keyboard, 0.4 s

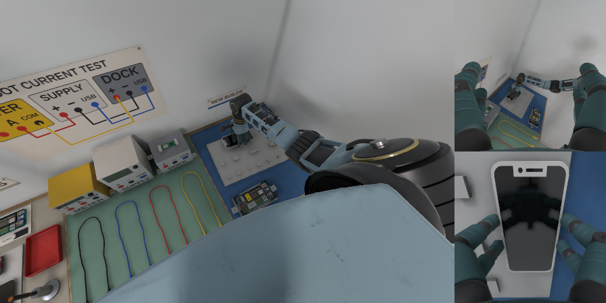R 54 701 480, 1 100 0, -40 0 92, 68, tips 19 -42 131, 19 42 131, -19 42 131, -19 -42 131. L -452 68 113, 73 7 68, 65 -40 -65, 112, tips 19 66 131, 19 -66 131, -19 -66 131, -19 66 131. Base. Head -28 60. Camera 741, 0 87 50, 100 0 0

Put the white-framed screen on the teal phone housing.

R> d11 r18 s55 q1 x15 index 0 -2 0 middle 0 -2 0 ring 0 2 0
